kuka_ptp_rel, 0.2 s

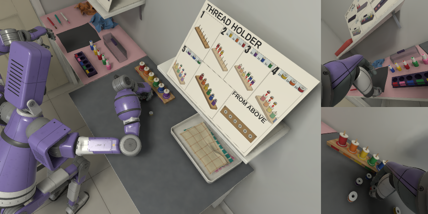R joints 121 62 -58 113 -126 98 -114, 602 -306 25, 3 -2 -100, 89 -45 4, 12, tips 15 32 124, 21 58 125, 4 60 125, -13 53 122. L joints 155 67 -63 128 73 -96 59, 519 245 202, 34 3 -94, -94 -8 -34, 40, tips 15 -19 124, 21 -74 126, 4 -74 125, -13 -74 122. Torso joints 131. Base. Camera -9 -814 1081, 47 31 -83, 55 -84 0

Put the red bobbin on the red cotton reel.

R: PTP_REL {A1 1.57, A2 -0.98, A3 0.52, A4 -0.92, A5 0.82, A6 1.28, A7 -1.11}
R: GRIP(0.0)
L: GRIP(39.8)
